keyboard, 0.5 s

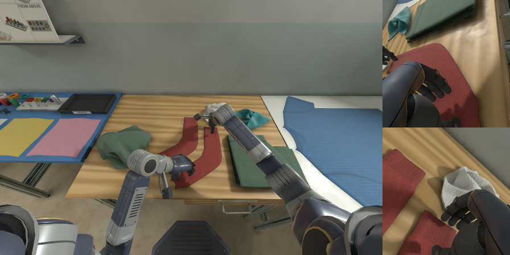R 113 574 496, 0 100 0, 1 0 100, 40, tips 15 19 124, 21 74 125, 4 74 125, -12 75 122, -28 77 109. L -33 573 226, 0 100 -1, -87 0 -49, 40, tips 15 -19 124, 21 -74 125, 4 -75 125, -12 -75 122, -28 -77 110. Base. Head 0 49. Camera 726, 0 75 66, 100 0 0

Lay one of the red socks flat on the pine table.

R> f10 L> d1 f10
